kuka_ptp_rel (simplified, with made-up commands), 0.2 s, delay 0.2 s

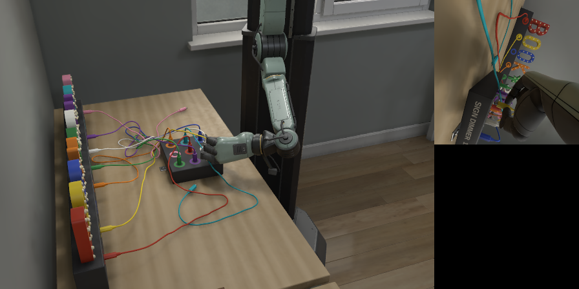R joints -22 -6 68 -72 -102 47, 311 -150 87, -55 -79 -28, 80 -59 10, 0, tips 21 41 129, 25 67 131, 8 55 75, -14 52 67. Torso joints 827. Base. Camera 1432 187 840, -82 -22 -53, -26 97 -1

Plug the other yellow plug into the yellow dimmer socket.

PTP_REL {A1 0.02, A2 0.18, A3 -0.68, A4 0.09, A5 0.17, A6 0.48}
GRIP(0.0)
